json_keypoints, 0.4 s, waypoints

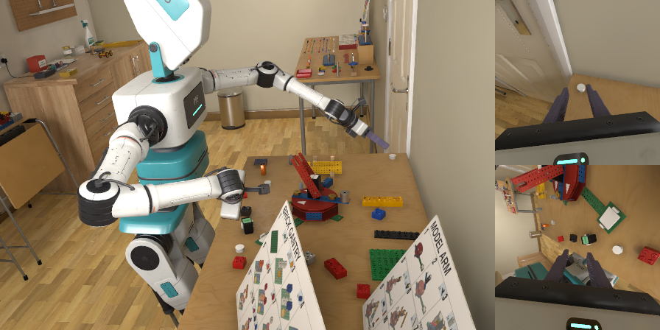R 288 -185 934, -13 74 -66, -10 -68 -73, 45. L 747 397 871, 69 29 -67, 39 -92 0, 44. Base. Camera 588 -1322 1607, -20 88 -42, 98 17 -10
{"right": {"points": [304.1, -273.6, 1013.5, 291.7, -163.2, 957.6, 285.1, -207.1, 910.2]}, "left": {"points": [664.8, 362.0, 951.1, 759.5, 367.1, 870.8, 734.6, 426.5, 871.0]}, "base": [0.0, 0.0, 0.000]}

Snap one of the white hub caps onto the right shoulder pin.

{"right": {"points": [279.6, -327.4, 997.2, 265.2, -230.5, 920.6, 296.2, -275.6, 885.4]}, "left": {"points": [680.2, 375.9, 914.6, 783.3, 370.6, 845.6, 766.5, 432.8, 845.7]}}
